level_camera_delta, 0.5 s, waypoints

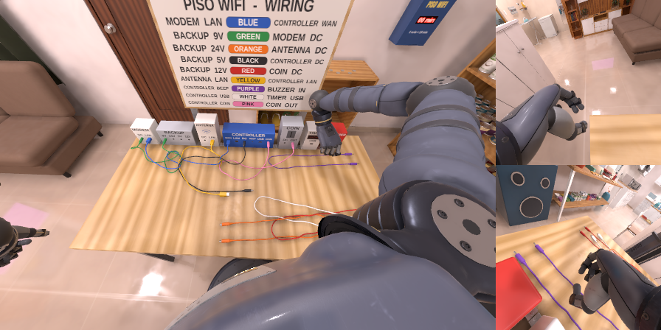R 343 544 465, 15 99 7, 37 1 -93, 11, tips 17 29 107, 17 66 108, 6 43 74, -10 40 66, -21 39 59. L -549 450 98, -12 94 33, 94 0 33, 22, tips 14 -28 124, 23 -65 125, 7 -66 125, -10 -40 66, -22 -39 59. Base. Head -26 54. Camera 624, 0 81 58, 100 0 0

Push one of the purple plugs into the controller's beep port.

R601525485500534500501t499500500i500500500m500500500r500500500l500500500 L500500500t500500500i500500500m500500500r500500500l500500499
